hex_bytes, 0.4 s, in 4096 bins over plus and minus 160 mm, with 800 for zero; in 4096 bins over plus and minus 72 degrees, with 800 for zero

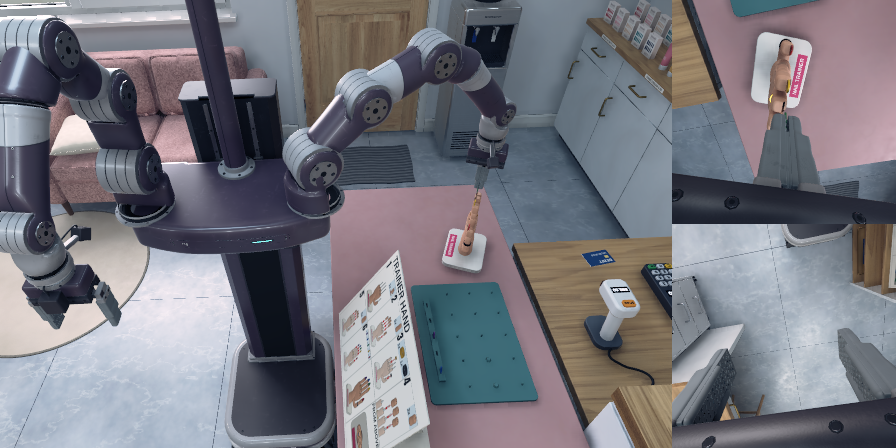R -471 696 473, 0 100 0, 100 0 4, 94. L 370 813 970, -1 100 0, -94 -1 33, 1. Base. Camera 1105, -2 70 71, 100 3 0

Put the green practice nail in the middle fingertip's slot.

80080080080080080000080B80585E80C80380FFFF800800800
